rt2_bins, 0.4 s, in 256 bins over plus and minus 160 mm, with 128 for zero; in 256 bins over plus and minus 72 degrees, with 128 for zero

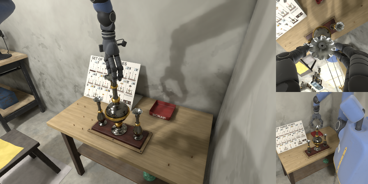R 275 -704 1143, -1 1 -100, -99 16 1, 79, tips 0 -51 177, 15 50 178, -15 52 178. Base. Camera -375 -378 1493, 67 -50 -54, -61 -79 -2

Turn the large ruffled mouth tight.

0 127 128 128 128 129 53 146 128 128 128 128 128 128 128 128 128 128 128 128
